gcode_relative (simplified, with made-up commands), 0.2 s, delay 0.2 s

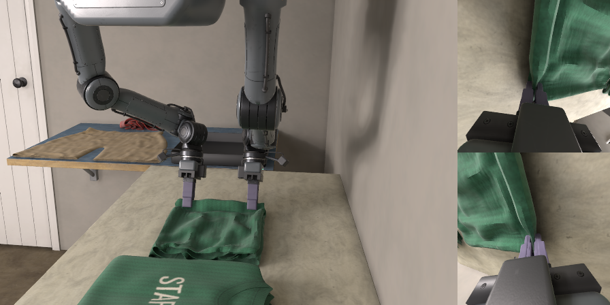R 337 -92 31, -37 -14 -92, 87 30 -40, 8. L 264 83 31, -37 -13 -92, -87 -31 39, 8. Base. Camera -789 -617 546, 85 45 -27, 47 -88 0

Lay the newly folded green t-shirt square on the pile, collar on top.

T1 G91 G1 X-2.0 Y-1.0 Z15.6 A1.2 B-2.0 C0.0 S5.2
T2 G91 G1 X-2.6 Y-1.3 Z16.6 A0.6 B-2.0 C0.0 S5.1
